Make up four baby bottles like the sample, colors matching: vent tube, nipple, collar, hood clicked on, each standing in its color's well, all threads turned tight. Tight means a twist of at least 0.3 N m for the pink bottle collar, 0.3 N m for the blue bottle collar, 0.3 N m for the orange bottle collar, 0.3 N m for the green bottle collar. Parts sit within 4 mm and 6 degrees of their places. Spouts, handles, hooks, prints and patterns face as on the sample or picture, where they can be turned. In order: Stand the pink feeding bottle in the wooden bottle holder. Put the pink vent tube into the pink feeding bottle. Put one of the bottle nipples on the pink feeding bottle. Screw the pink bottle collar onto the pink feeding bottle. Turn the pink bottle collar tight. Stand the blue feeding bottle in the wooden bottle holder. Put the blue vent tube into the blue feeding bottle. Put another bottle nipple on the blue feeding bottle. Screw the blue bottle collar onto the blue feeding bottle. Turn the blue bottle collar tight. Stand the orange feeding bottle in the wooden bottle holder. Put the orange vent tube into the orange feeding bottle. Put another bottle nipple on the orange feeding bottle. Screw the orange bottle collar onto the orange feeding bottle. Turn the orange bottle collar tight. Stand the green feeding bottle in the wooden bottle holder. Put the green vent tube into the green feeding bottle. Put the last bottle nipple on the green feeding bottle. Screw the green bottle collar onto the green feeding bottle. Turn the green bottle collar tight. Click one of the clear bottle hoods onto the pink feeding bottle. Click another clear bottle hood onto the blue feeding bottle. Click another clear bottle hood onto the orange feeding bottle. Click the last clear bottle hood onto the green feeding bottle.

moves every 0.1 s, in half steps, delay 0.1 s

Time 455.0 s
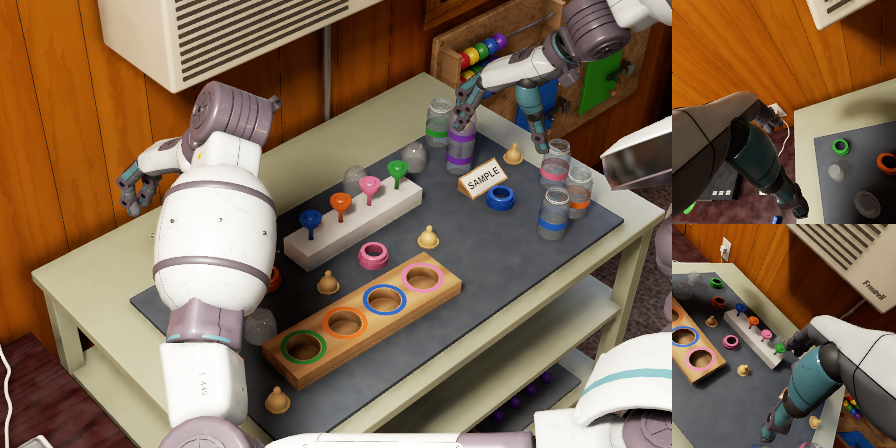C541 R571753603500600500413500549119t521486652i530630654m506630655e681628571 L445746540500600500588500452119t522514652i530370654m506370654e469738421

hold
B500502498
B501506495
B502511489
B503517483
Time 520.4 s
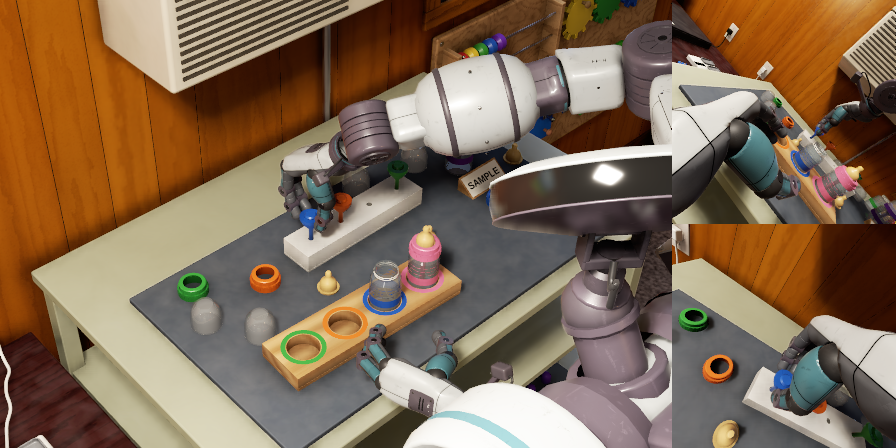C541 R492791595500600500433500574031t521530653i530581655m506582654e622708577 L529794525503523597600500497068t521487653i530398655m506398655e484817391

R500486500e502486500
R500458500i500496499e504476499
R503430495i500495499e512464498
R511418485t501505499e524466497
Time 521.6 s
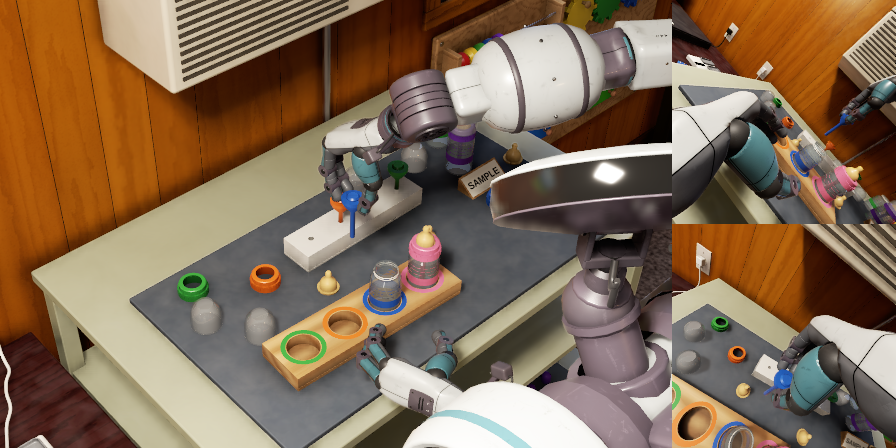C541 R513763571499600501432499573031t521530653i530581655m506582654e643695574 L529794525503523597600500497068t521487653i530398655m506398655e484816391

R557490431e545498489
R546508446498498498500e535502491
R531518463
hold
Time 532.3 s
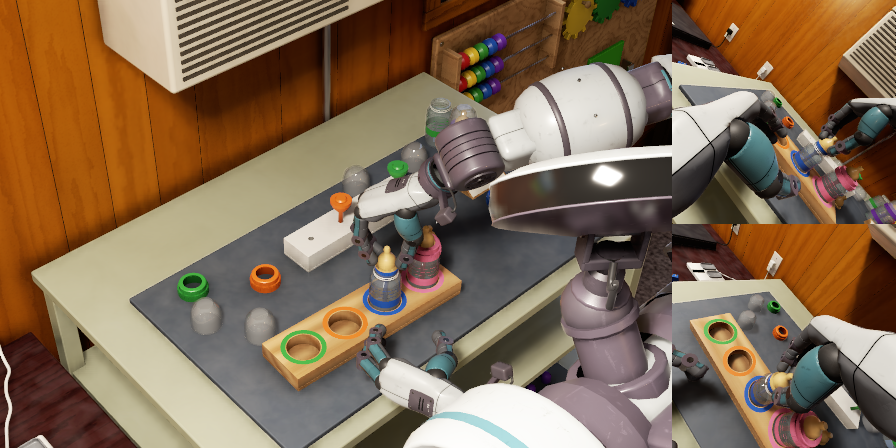C541 R523782559502600502408502540027t521531654i530579655m506578655e656703571 L529794525503523597600500497068t521487653i530398655m506398655e484817391

R500468500498498500500t501491499i500511499m500513499
R506440507498494500500t501490500i500511500m500513499e517472492 Le500498500
R527432531500482500500t500490500i500511500m500512499
R549448557500468500500t500489500i500511500m500511500
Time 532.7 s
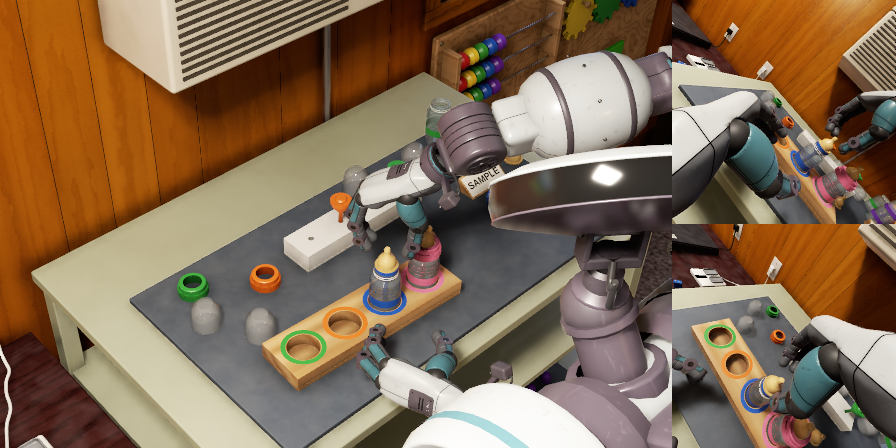C541 R525773561502600502406502534054t521519653i530593655m506594654e660699569 L529794525503523597600500497068t521487653i530398655m506398655e484817391

R567478578498462500500t500490500i500510500m500510500
R574504589498460500500t500494500
R572522591498460498500t500499500e552518473 Le500500502
R571528587498460498500e537516480
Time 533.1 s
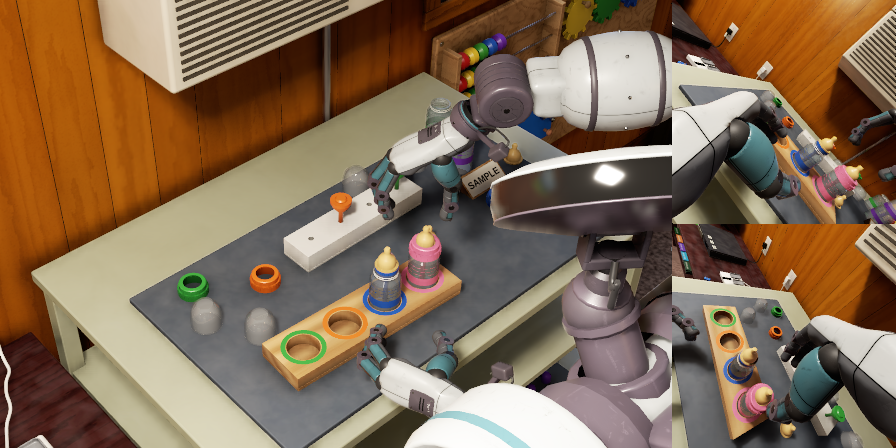C541 R541772580502600501400502503072t521511653i530603655m506604654e675703562 L529794525503523597600500497068t521487653i530398655m506398655e484817391

R569528586498462500500t500502500e526514486
R573530587498462500500e513512493
R573528587498460498500
R571530587500460498500
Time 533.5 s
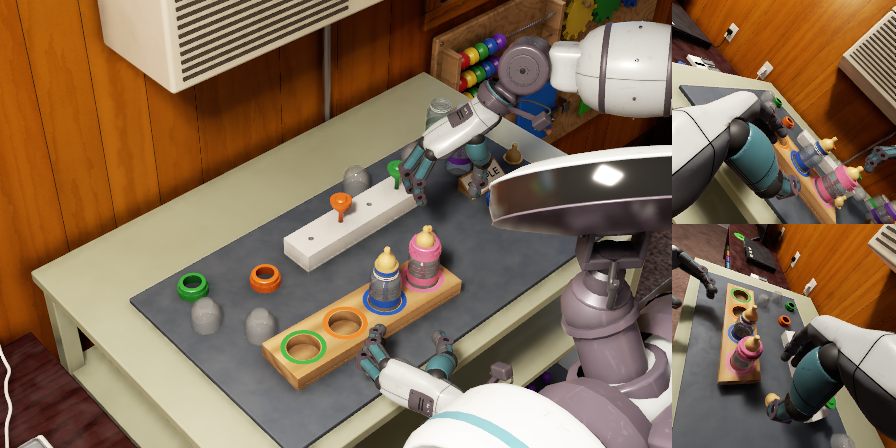C541 R554777596501600500402501479070t521512653i530603655m506604654e679706560 L529794525503523597600500497068t521487653i530398655m506398655e483817391

R569530588500460500500
R571530587500460498500
R571532585500460498500e465506519
R568536584500462498500e454508526
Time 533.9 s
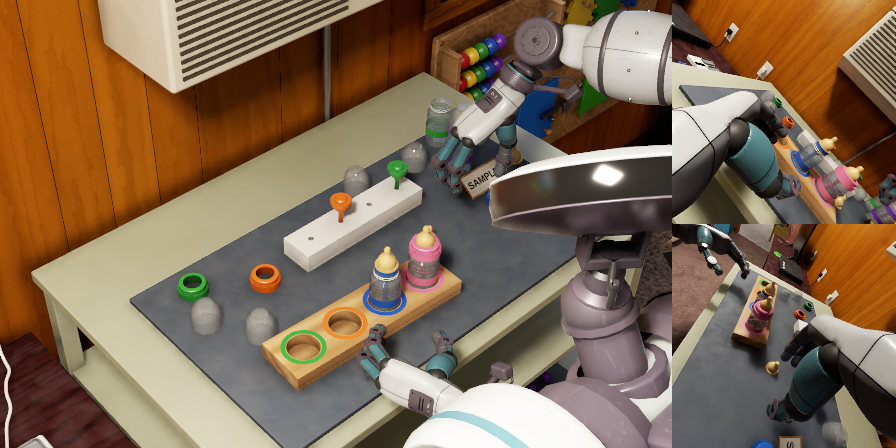C541 R569783614500600499412500452070t521512653i530603655m506604654e674708563 L529794525503523597600500497068t521487653i530398655m506398655e484817391

R564548581498462498500e445512528
R558564572500462498500e435518532
R541572551500464498500
R525572530501470496500
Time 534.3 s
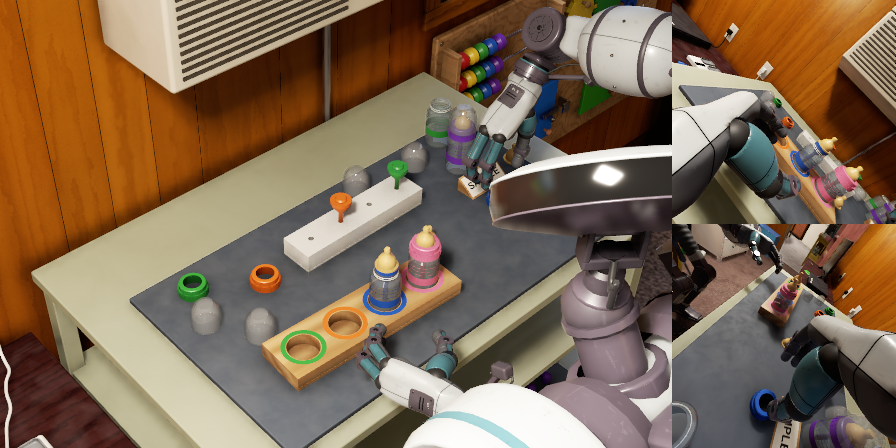C541 R581795628499600498428498431070t521512653i530603655m506604654e663712568 L529794525503523597600500497068t521487653i530398655m506398655e484816391

R508548511501482496500
hold
R500502498
hold
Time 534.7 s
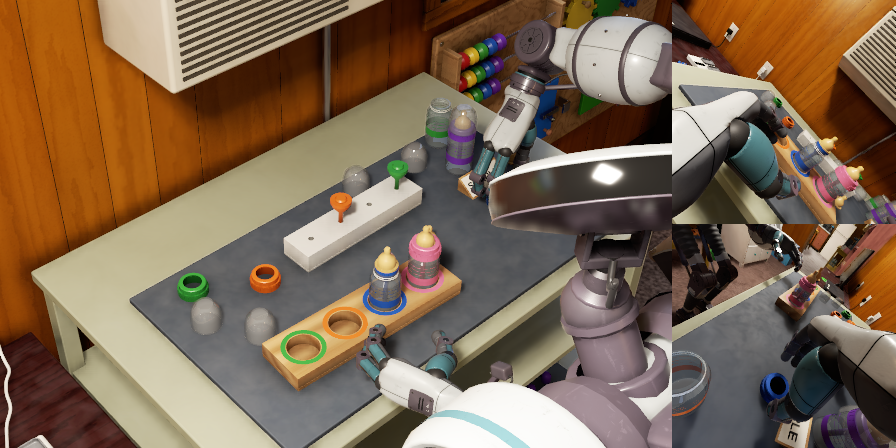C541 R582800630501600498433499426070t521512653i530603655m506604654e658714570 L529794525503523597600500497068t521487653i530398655m506398655e484817391

hold
R500500502500500500500
R500512502t500503500i500497500m500497500
R500532500t500505500i500495500m500495500
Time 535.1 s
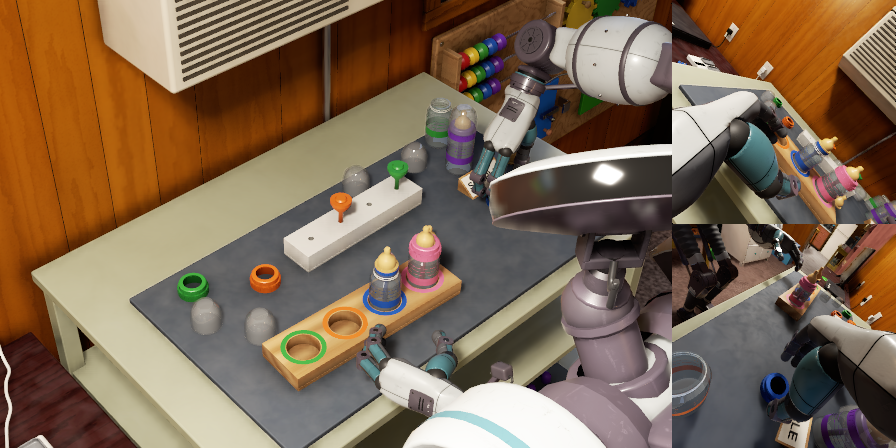C541 R582801630501600498433499426069t521513653i530603655m506603654e658715570 L529794525503523597600500497068t521487653i530398655m506398655e484816391

R500544500m500495500
R500538500t500504500i500495500m500495500e489506504
R500524500t500504500i500495500m500495500e494500501
Rt500504500i500495500m500495500e498500500
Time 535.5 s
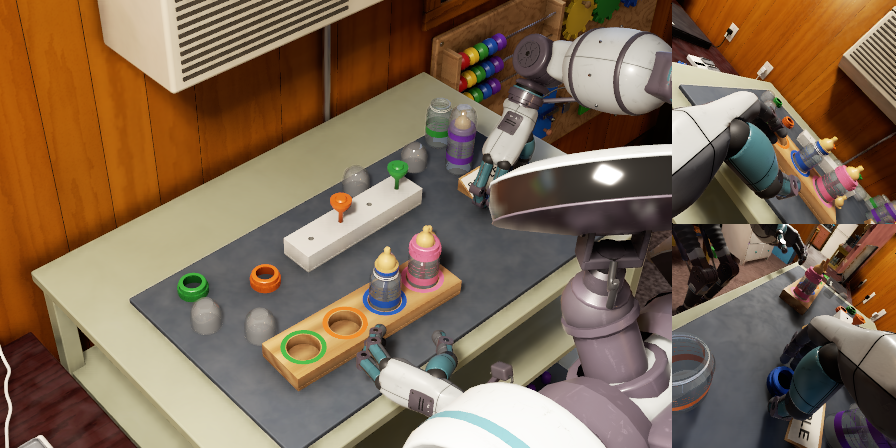C541 R582809630501600498433499426057t521518653i530596655m506596654e656717571 L529794525503523597600500497068t521487653i530398655m506398655e484817391

Rt500504500i500495500m500495500
Rt500504500i500494500m500495500
Rt500504500i500495500m500495500
Rt500504500i500494500m500495500
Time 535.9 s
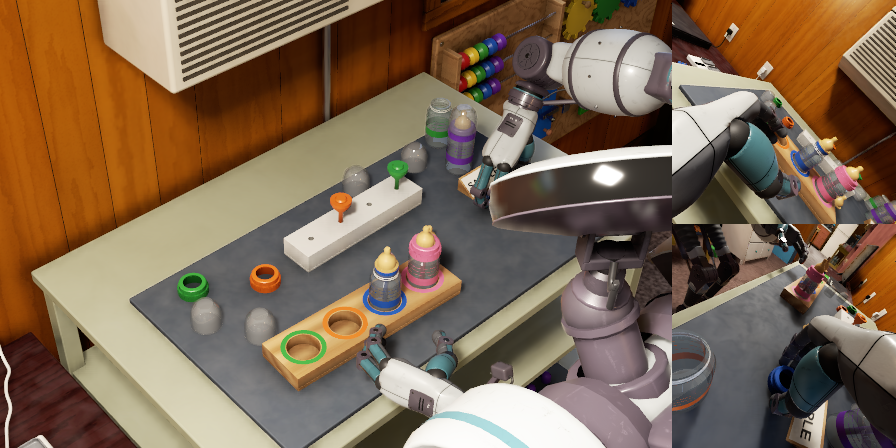C541 R582809630501600498433500426047t521522653i530589655m506590654e656717571 L529794525503523597600500497068t521487653i530398655m506398655e484817391

R498484500500492500500t500500499i500498500m499500500 L497500513500498500500
R498456498500480500500t500504499i500498499m500500499 L487502537500494500500
R490428490500466500500t500506499i500498499 L480504561500488500500e524508554
R479414476500452500500m500498500 L477506578500484500500e531508571
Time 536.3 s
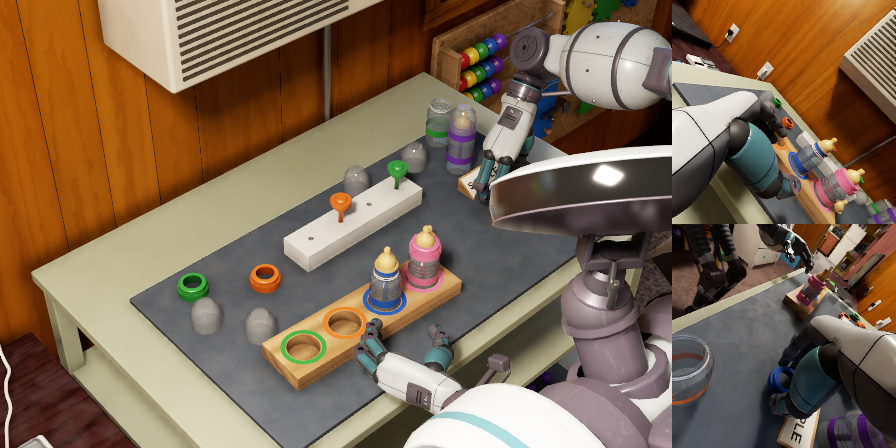C541 R582801629501600499443500418046t521523653i530588654m506590654e655715571 L527795531499523597600500501068t521487653i530398655m506398655e486818397

R465414460500442500500i500497500 L479508586500484500500e535504579
R454424444500438498500 L484512589500486500500e537502578
R445438434500438498500 L487516584500490500500e531498569
R438450427498438498500 L491516573e522496557
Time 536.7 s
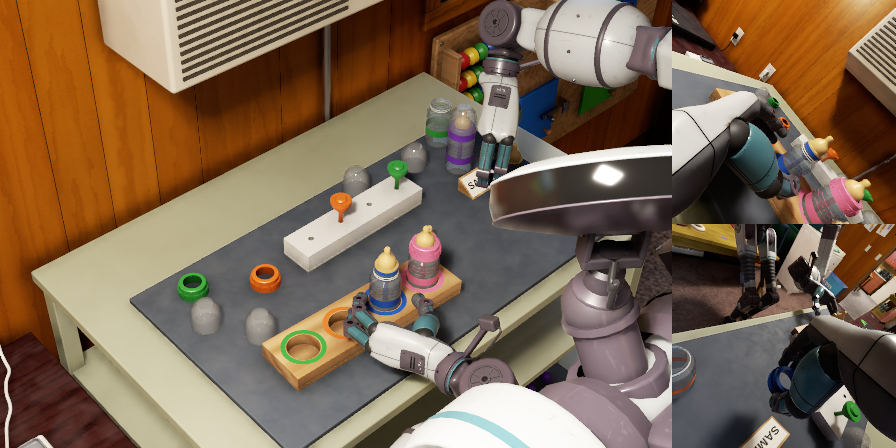C541 R573785619501600500482500402045t521523653i530588655m505590655e649708573 L522797549489522597599500511068t521487653i530398655m506398655e493818413

R437458423498438498500 L494510552e510494539
R434462420498438498500 L497506525
R434462420498438498500e443476512 L499502504
R434464420498438498500e441474510
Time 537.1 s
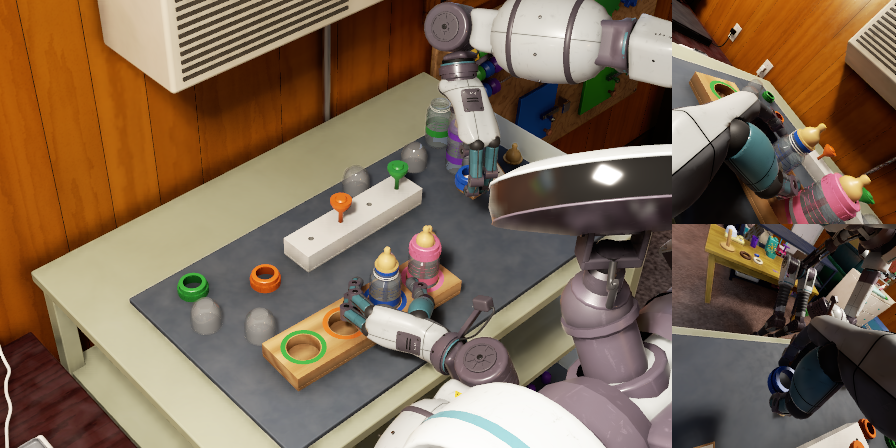C541 R560777603501600500526500404045t521523653i530588655m505590655e640704575 L521799556489522597599500511068t521487653i530398655m506398655e494817418

R433464422500438500500e440474508
R435468422500438500500e438480509
R435464424500440500500e431462504 Le500502502
R437468421498440498500e425448501 Le500500498
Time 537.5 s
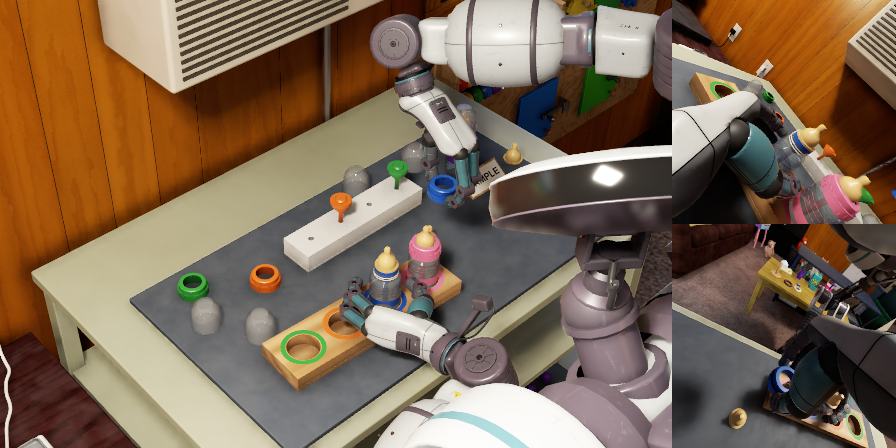C541 R547771587502600501565500424045t521523653i530588655m505590655e627698577 L522800556489523597599500511068t521487653i530398655m506398655e494819417

R431456422498440500500e419426494
R434470420500440498500e417444493
R433476422500440500500e418456490
R434492420498440500500e411450484
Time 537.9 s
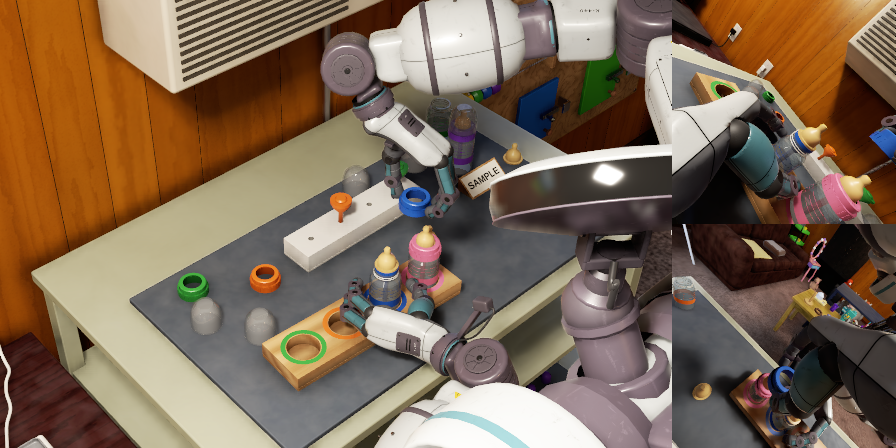C541 R533763571501600501591499459045t521523653i530588655m505590655e611686575 L521799556489522597599500511068t521487653i530398655m506398655e494817417

R445514432498444498500e419462484
R462536453500450500500e437492491
R481546475500464500500e465516499
R494528491e488510500
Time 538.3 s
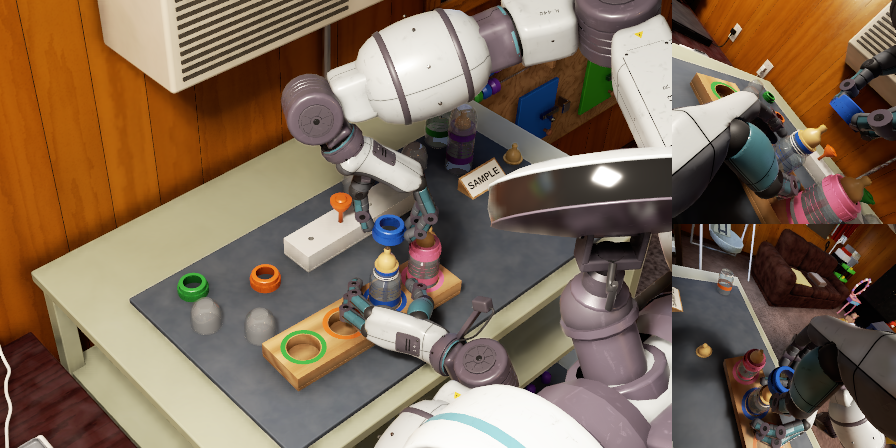C541 R524769560502600501600498494045t521523653i530588655m505590655e598683573 L521798556489522597599500511068t521487653i530398655m506398655e494817417

hold
hold
hold
hold
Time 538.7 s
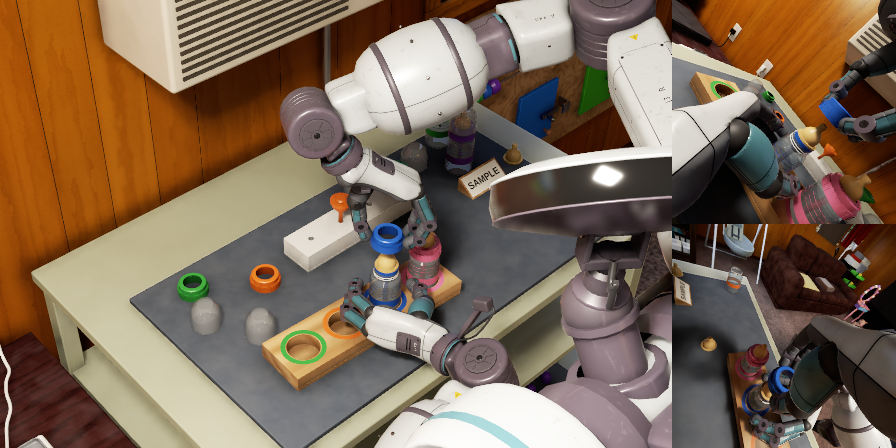C541 R524770560502600501600499495045t521523653i530588655m505590655e597683573 L521798556489523597599500511068t521487653i530398655m506398655e494818418

R498522500t501508500i500495499m500497499 Lt500497500i500502500m500502499
R500542500t502518497i500489497m500494498 L500500498t500493500i500505500m500506499
R500554500t503529494i500481495m501490497 Li500505500
R500548500t503533491i500479494m501489496e490518502 L500500500t500495500i500505500m500505500
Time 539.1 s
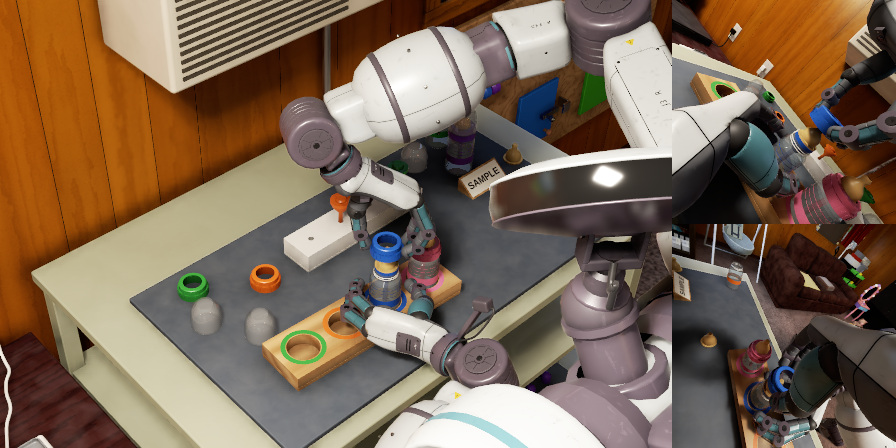C541 R524777560502600501600498495043t522525653i530587654m506589654e596687574 L521799556489523597599500511059t521481653i530402655m506403654e494818417

R500540500t503534491i499478494m501487496 Lt500496500i500505500m499504500
R500528500 Li500505500m499504500
R500524500 Lt500497500i500505500m500504500
R500518500 Lt500497500i500505500m500504500
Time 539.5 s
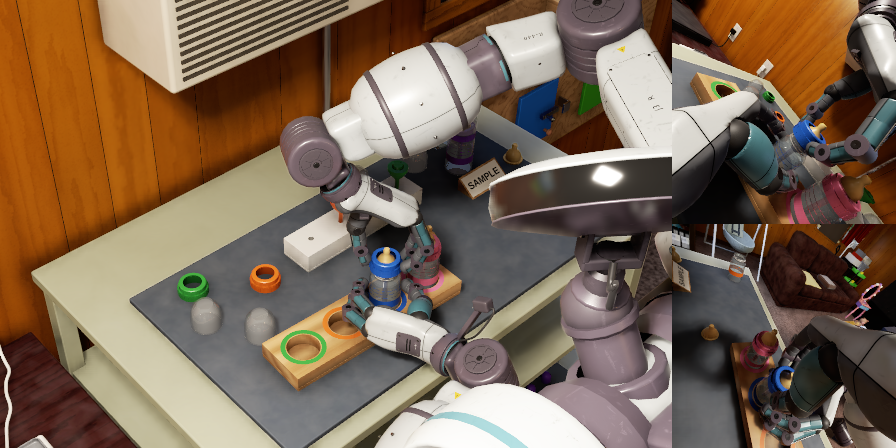C541 R524784560502600501600498495042t522525653i530586654m506588654e595690574 L521798556489523597599500511050t521478653i530408655m506407654e494818417

R500510500 Lt500501500i500505500m500500501
Lt500495500m500501500
Lt501482497i500510498m500505499
Lt503470493i500518495m500509497
R500502500500504500500 Lt503468492i500520495m501510497
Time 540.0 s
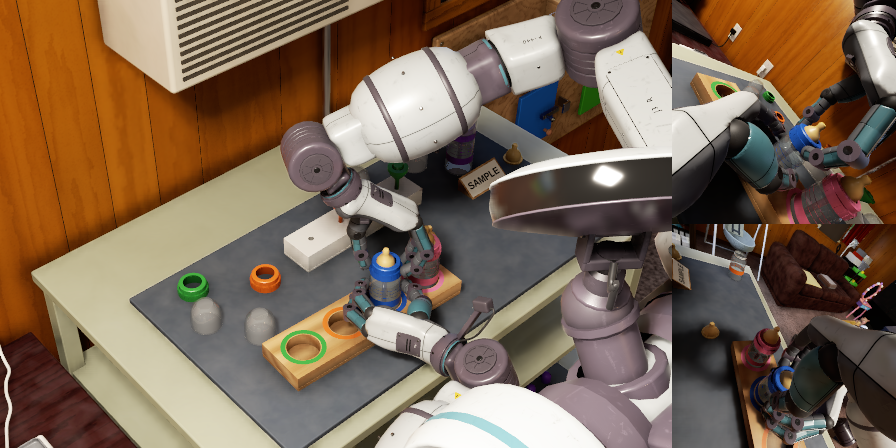C541 R524785560502600501600498495042t522525653i530587654m506588654e595691574 L522799556489523597599500511045t521475653i530410655m506409654e494818417

R500502500500526500500 Lt503467492i500522495m501512497
R500502500500554500500e513508503
R502504500500582500500 Li499522494
R504504499500602500500e545518511 Lt503468491
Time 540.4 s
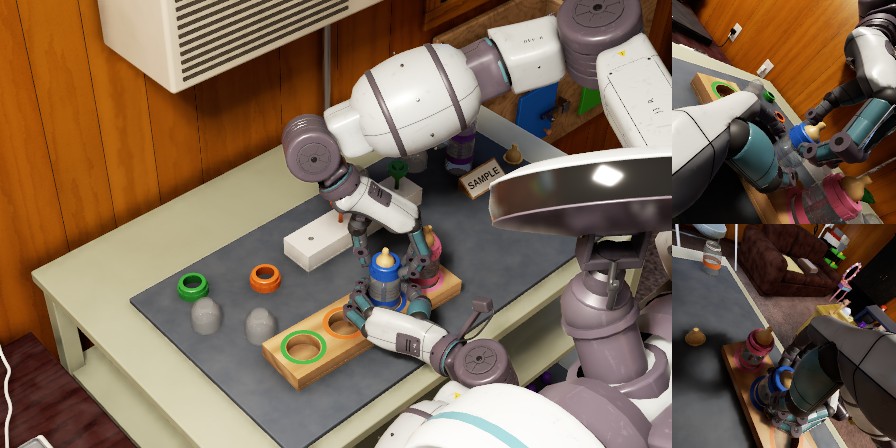C541 R524785560502600502592499462042t522525653i530587654m506588654e597692575 L521798556489523597599500511044t521475653i530410655m506409654e494817417

R504504499498610500500e562516512
R504502497498610502500
R502502498498610500500e589514508
R502504498498610500500
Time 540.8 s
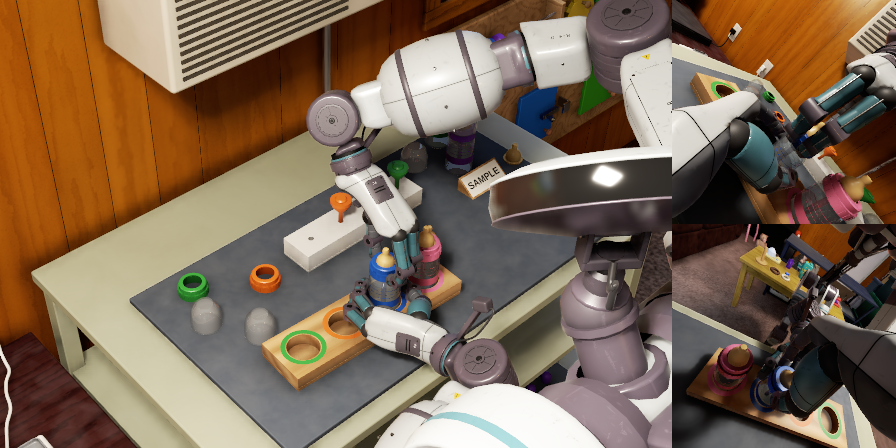C541 R525785559502600501539500408042t522525653i530587654m506588654e611695577 L521799556489523597599500511044t521475653i530410655m506409654e494817417

R502504498498610502500e606506500
R501504496500612502500
R501502496500612502500e616494486
R502504498498608502500e609486482
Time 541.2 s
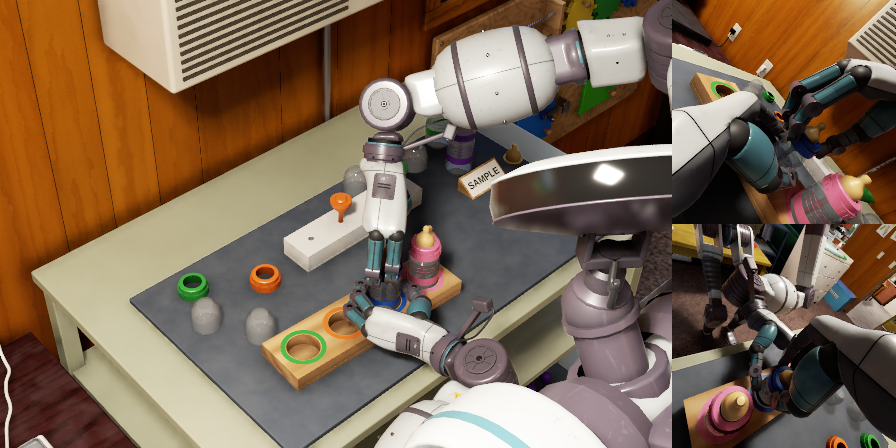C541 R525785558503600500462501408042t522525653i530586654m506588654e633695576 L521799556489523597599500511044t521475653i530410655m506409654e494817417

R500504498499598504500
R500502498500590502500e571474479
R498502498500578502500
R498502498500562502500
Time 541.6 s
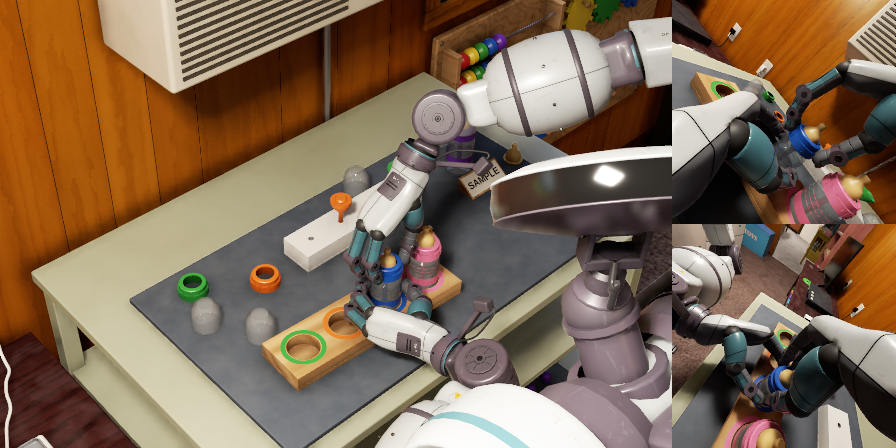C541 R524785557502600499414501449042t522525653i530586654m506588654e647690572 L522799556489523597599500511044t521475653i530411654m506409654e494818417

R500502498500550502500e514454487
R500504500500546502500
R500504498500544502500e500458490
R500504498500544500500e509486494
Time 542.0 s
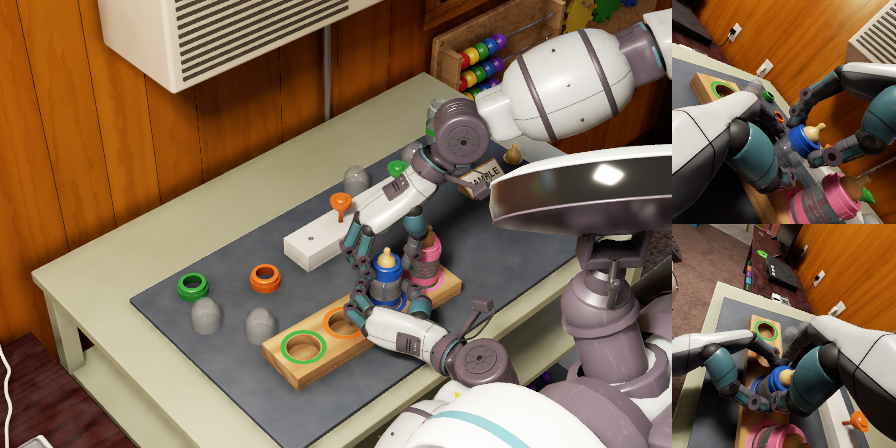C541 R524786557500600498402500482042t522525653i530586654m506588654e649680570 L521799556489522597599500511044t521475653i530411654m506410654e494817417

R500504498502542500500e516512499
R500504500502542500500e521534502
R500504500500544500500e521552504
R500504500500546500500e524562505
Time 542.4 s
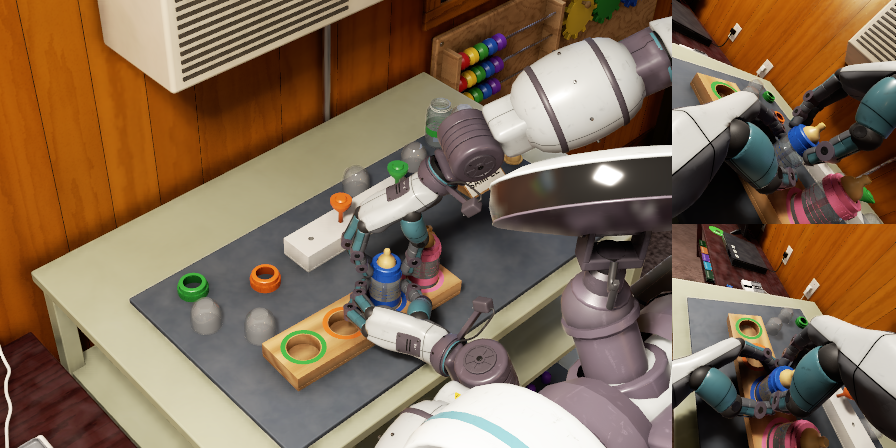C541 R523786557500600498401500512042t522525653i530586654m506588654e652686570 L522798556489523597599500511044t521475653i530411654m506410654e494817417

R500504500502550500500e516566507
R498504500502560500500e500562510
R498504502502570500500
R498502500502580500500
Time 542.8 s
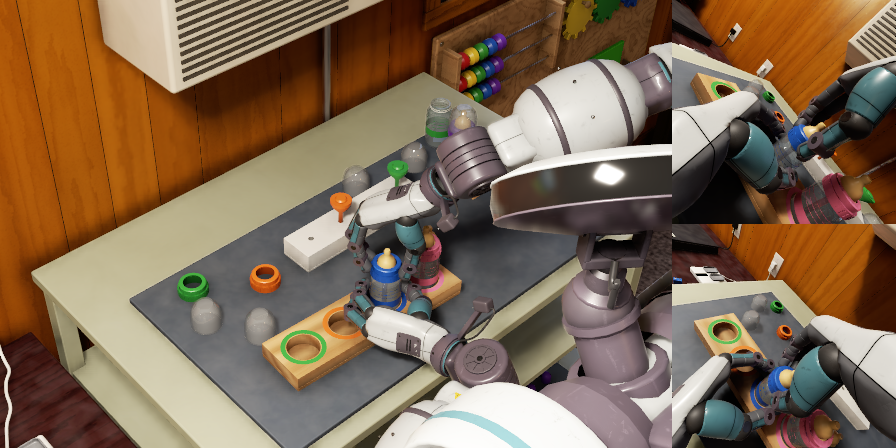C541 R523786558500600499418500557042t522525653i530586654m506588654e653697571 L522798556489523597599500511044t521475653i530411654m506410654e494817417

R498502500502590500500e423508522
R496504503502598500500
R496504503502604498500e374496524
R498502502502610498500e361492519
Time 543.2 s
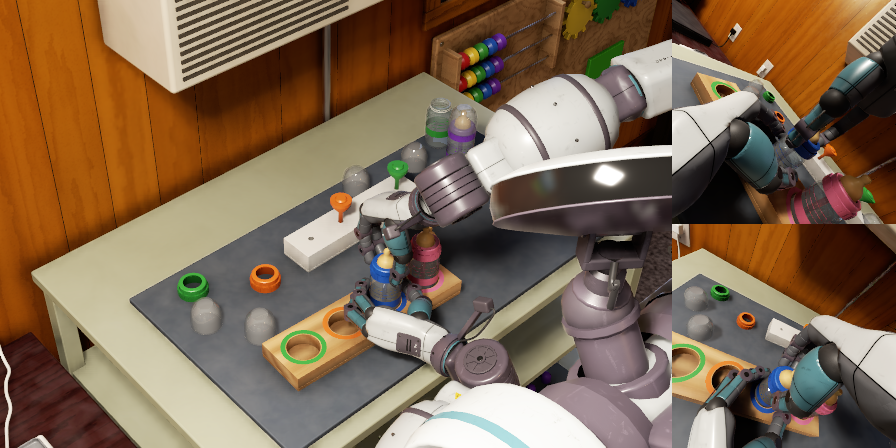C541 R523786558498600499466500594042t521525653i530586654m506588654e635699576 L522799556489523597599500511044t521475653i529411654m506410654e494817417

R498502502501610496500e359488511
R498502502501610496500
R500504502501610496500e385504499 Lt505467491m500511497
R502504500501606496500e392466492
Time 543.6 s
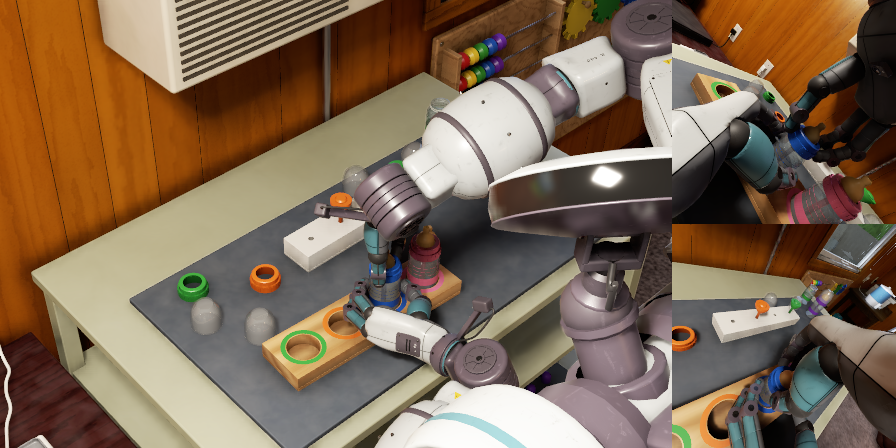C541 R523786560498600501542500591042t522525653i530586654m506588654e611699577 L521799556489523597599500511044t521475653i529411654m506409654e494818417

R500502500501592496500e409448486 Le500498500
R500502500499570496500e436450485
R500502500499538496500
hold
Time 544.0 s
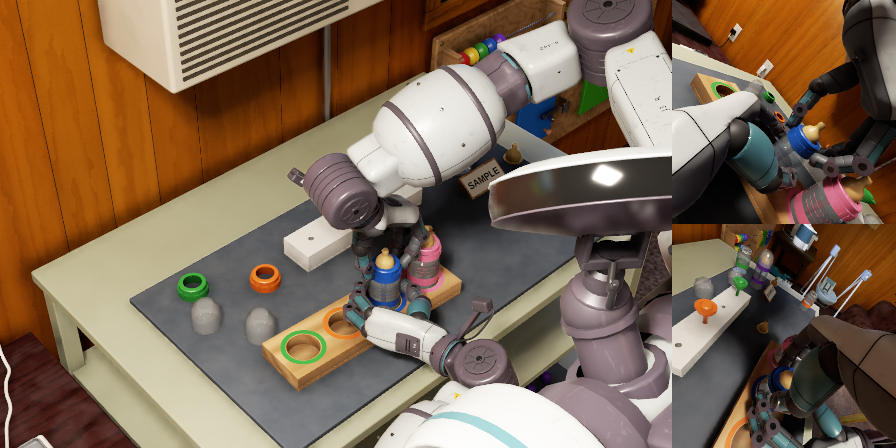C541 R523785560500600502581499559042t522525653i530586654m506588654e598689574 L521798556489522597599500511044t522475653i529410654m506410654e494817417

hold
R500502500498498500500t503531492i500481495m500489497
Rt501514498i500491498m500495499
Rt500499500i499500500m501500500
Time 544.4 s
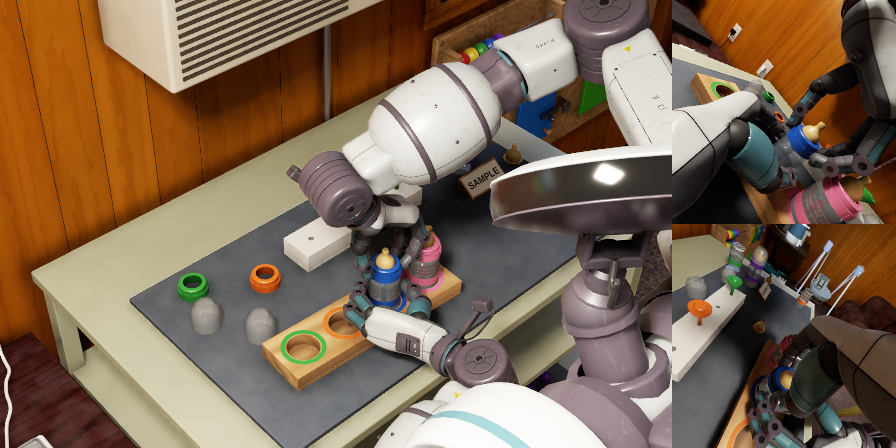C541 R523786560500600502581499559042t522525653i530587654m506588654e598690574 L521799556489523597599500511044t522475653i529410654m506410654e494817417

R500502498500498500500i500501500m500501500
hold
Rt500500499i500501500m500501500
R500498500500494500500t500498500i500501500m500502500
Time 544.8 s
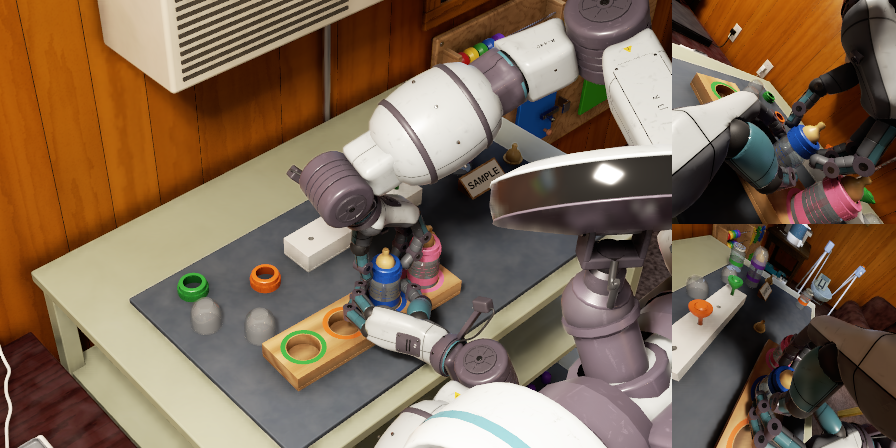C541 R523786560500600502580499560046t522523653i530589655m506590654e598689574 L521799556489523597599500511044t522475653i529410654m506410654e494817417

R500496500500486500500t500495500i500506500m500506500
R498492498500470500500t500493500i500511500m500509500e510482498
R498492498498454500500i500509500e520478498
R499490496500426500500t500498500e545474501
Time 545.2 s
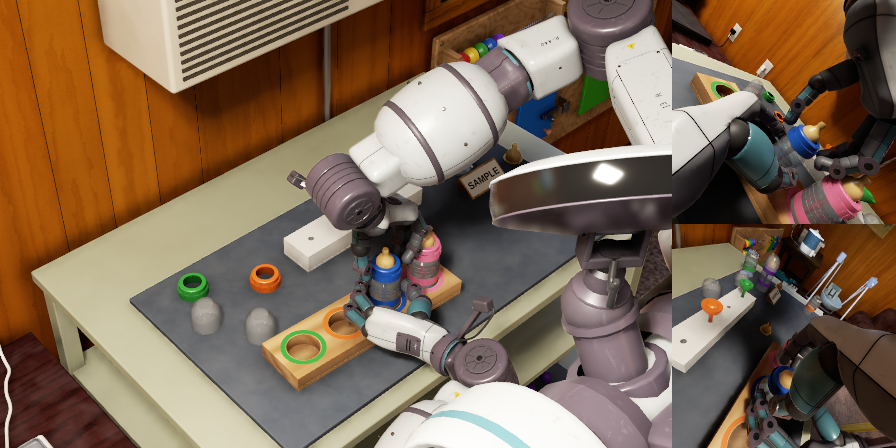C541 R523784560500600501567499574062t522516653i530599655m506599654e600687574 L521799556489523597599500511044t522475653i529411654m506410654e494817417

R500490498500404500500i500501500e570474502
R501490496500392500500e595478503
R501494496498390502500e612488499 Lt502467491
R501496496498388502500e632496497
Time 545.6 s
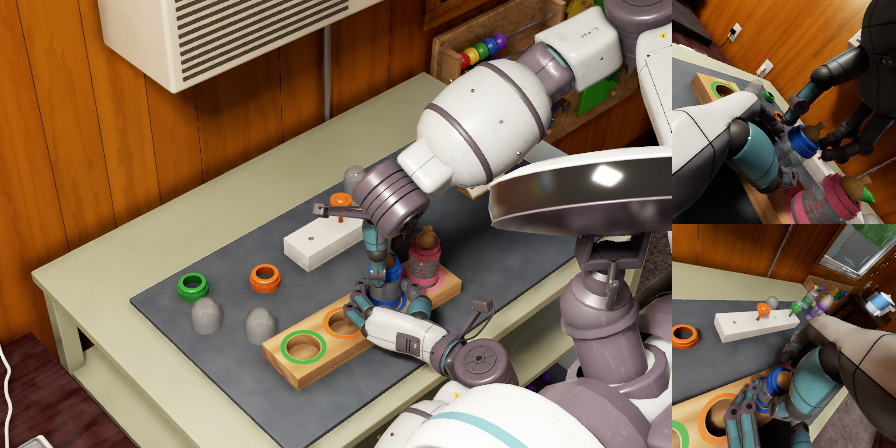C541 R522783559501600500500500600063t522516653i530600655m506600654e616682574 L521798556489523597599500511044t522475653i529411654m506410654e494817417

R504500497498390502500e635508490
R504500497498394502500e636512486
R504500497499398504500e623512481
R504498497499406504500
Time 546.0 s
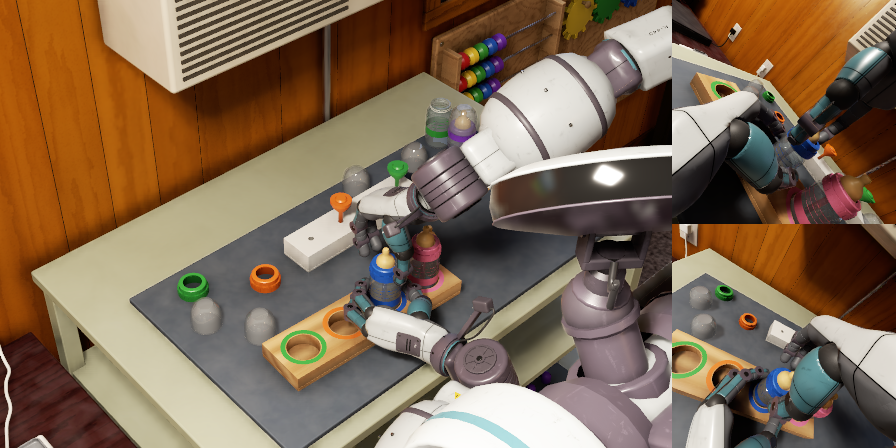C541 R523783557501600500431501572063t522516653i530600655m506600654e641683572 L522798556489523597599500511044t522475653i529411654m506410654e494818417

R504498499496418503500e570498481
R504500499496426501500e539480484
R500500502496436503500
R500498502498448502500
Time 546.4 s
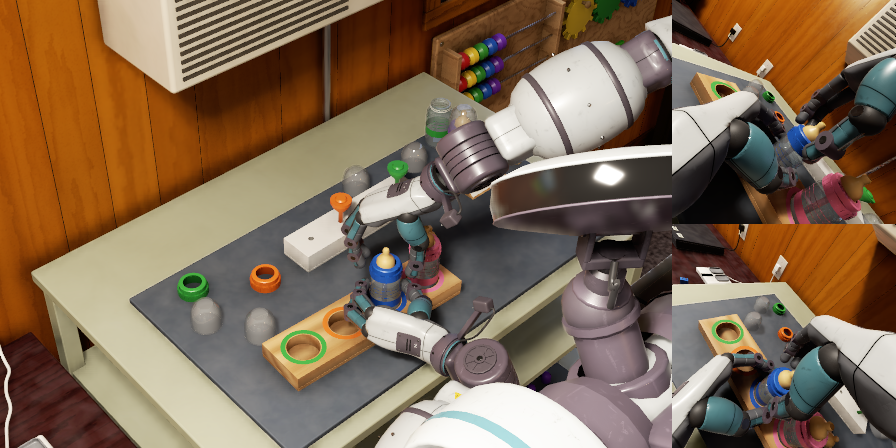C541 R523783557501600500403501526063t522516653i530600655m506600654e650680569 L521798556489523597599500511044t522475653i529411654m506410654e494817417

R500500502498456502500
R500500502498458500500e498488498
R501500504498458500500e503520504
R502500502498456500500e516554509
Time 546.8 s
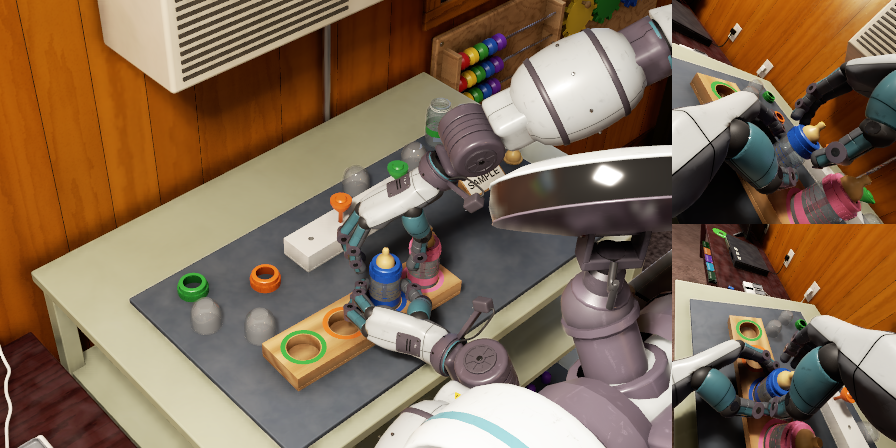C541 R523783557500600499400500494063t522516653i530600655m506600654e650678569 L521798556489523597599500511044t522475653i529411654m506410654e494818417

R502500502498452500500e519574512
R502500502498450500500
R502502502498450500500
R502500500500444500500
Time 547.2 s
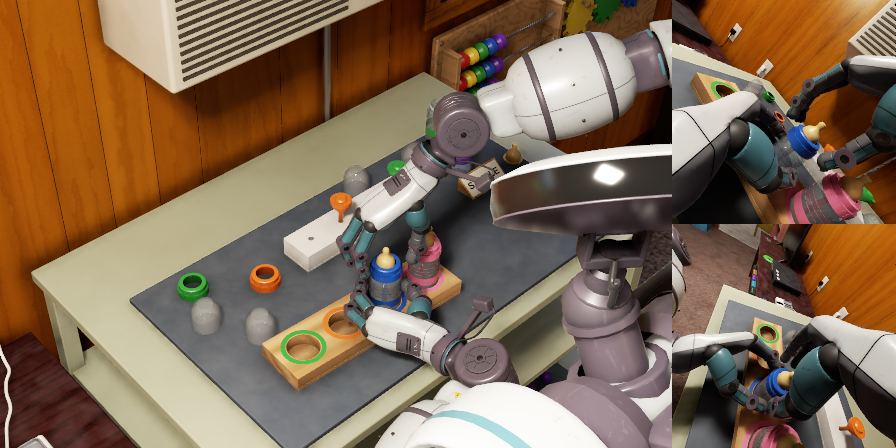C541 R524783557500600499410500456063t522516653i530600655m506600654e652691571 L521798556489523597599500511044t522475653i529411654m506410654e494817417

R502500500500432500500
R500500502500422500500e447530519 L500500500
R501502504500412498500e421518521
R501502504500400498500
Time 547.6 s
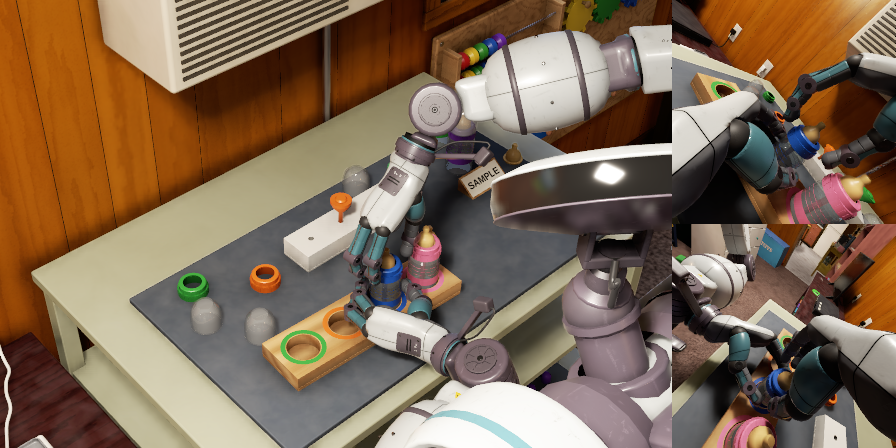C541 R525783558500600499441499419063t522516653i530600655m506600654e642697574 L522798556489522597599500511044t522475653i529411654m506410654e494817417

R500504502500392498500e390510519
R499500504500390498500
R499500504502388498500e383494508
R499504504502388498500e384488502
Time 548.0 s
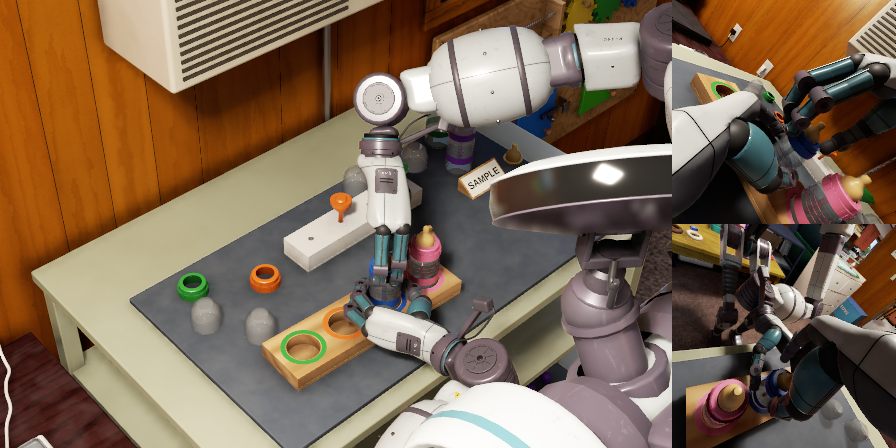C541 R525783558500600499515499401063t522516653i530600655m506600654e621699577 L521799556489523597599500511044t522475653i529411654m506410654e494817417

R497506505504388497500e391478496
R497508505504390497500e402474492
R499512504505400497500e419480492
R497506505505414497500e441482492
